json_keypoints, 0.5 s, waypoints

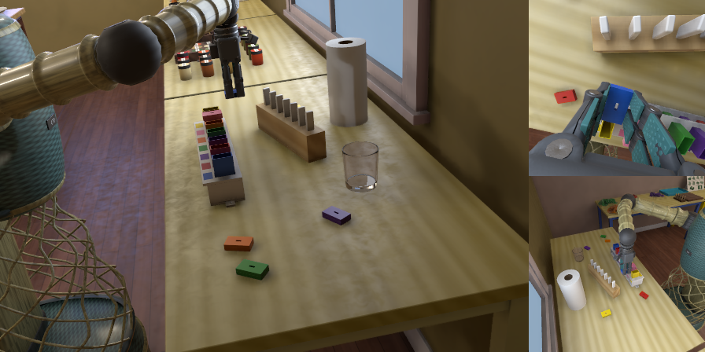R 692 71 150, 0 0 -100, 12 -99 0, 30. Camera 802 -1383 604, -3 89 -45, 99 -2 -11
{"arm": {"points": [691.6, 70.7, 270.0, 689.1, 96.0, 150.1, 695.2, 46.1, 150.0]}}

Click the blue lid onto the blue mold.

{"arm": {"points": [680.9, -115.9, 305.8, 678.5, -95.5, 185.8, 683.8, -135.8, 185.8]}}
